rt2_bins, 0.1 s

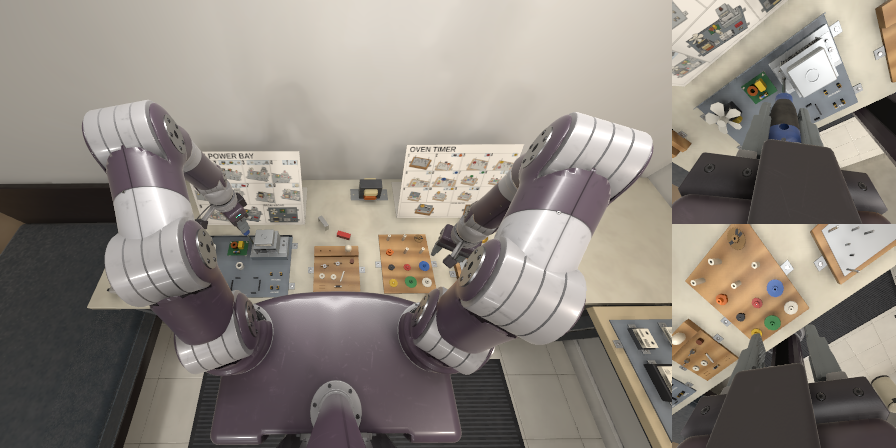R 309 -330 208, 0 0 -100, -47 -88 0, 52. L 417 300 211, 0 0 -100, -69 -73 0, 32. Base. Camera 31 -1 905, 49 0 -87, -1 -100 0

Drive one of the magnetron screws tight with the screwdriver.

0 128 128 128 128 128 128 114 128 128 128 128 128 84 255 128 128 128
